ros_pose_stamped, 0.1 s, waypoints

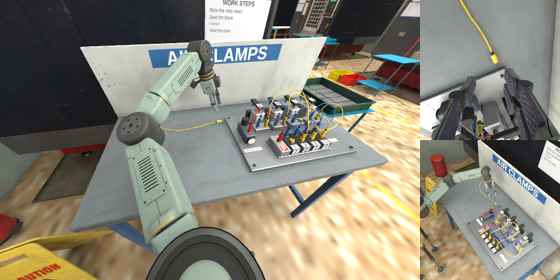R 859 -77 134, 11 -28 -95, 96 -20 17, 45. Base. Head -4 44. Camera 238 -6 491, 72 -5 -69, -7 -100 0
pose: {position: {x: 0.8594, y: -0.0773, z: 0.1340}, orientation: {x: 0.774, y: 0.615, z: -0.044, w: 0.146}}
gripper: {position: 0.0446}
base: {forward: 0.0000, left: 0.0000, turn_left: 0.000}
head: {pan: -0.069, tilt: 0.766}

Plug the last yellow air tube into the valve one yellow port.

pose: {position: {x: 0.8646, y: -0.0719, z: 0.1123}, orientation: {x: 0.745, y: 0.645, z: -0.062, w: 0.158}}
gripper: {position: 0.0440}
base: {forward: 0.0002, left: -0.0004, turn_left: 0.000}
head: {pan: -0.075, tilt: 0.754}
